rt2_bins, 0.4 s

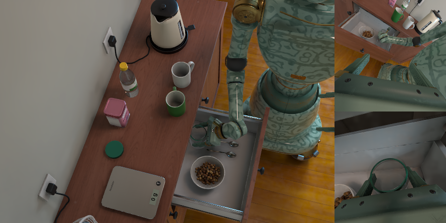R 405 -368 74, 11 -82 -56, -99 -14 1, 81. L 359 89 437, -9 -77 -63, -96 -11 27, 110. Camera 1108 -139 1808, -41 -20 -89, -28 96 -9

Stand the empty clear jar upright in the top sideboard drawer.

0 128 124 122 128 128 128 74 128 128 128 128 128 128 0
